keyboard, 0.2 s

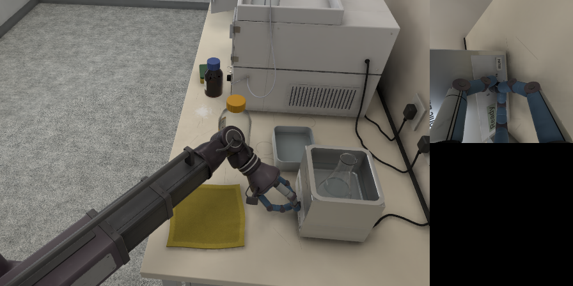R 203 761 514, 70 61 -38, -34 74 58, 11, tips 0 -18 144, 1 1 136, -18 11 146. Camera 804, 0 71 70, 100 0 0

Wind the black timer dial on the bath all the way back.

> a1 r1 k5 e2 j3 x11 thumb 0 -2 2 middle -2 1 2
